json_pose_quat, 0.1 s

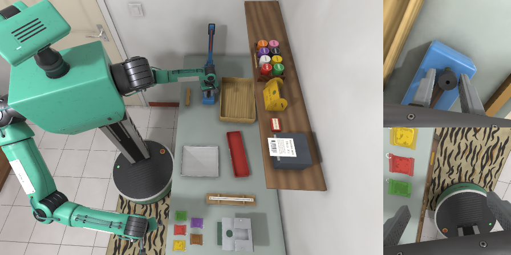R 570 74 195, 0 0 -100, 0 -100 0, 110. L -108 659 92, 1 0 -100, -10 -99 0, 33. Base. Camera 678 285 1229, -45 13 -88, 35 94 -4
{"right": {"position": [0.570, 0.074, 0.195], "rotation": [0.001, 1.000, 0.000, 0.001], "gripper": 0.110}, "left": {"position": [-0.108, 0.659, 0.092], "rotation": [0.001, 0.999, -0.052, 0.004], "gripper": 0.033}, "base": [0.000, 0.000, 0.000]}

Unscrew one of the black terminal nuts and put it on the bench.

{"left": {"position": [-0.109, 0.659, 0.093], "rotation": [-0.002, 0.955, -0.296, 0.003]}}
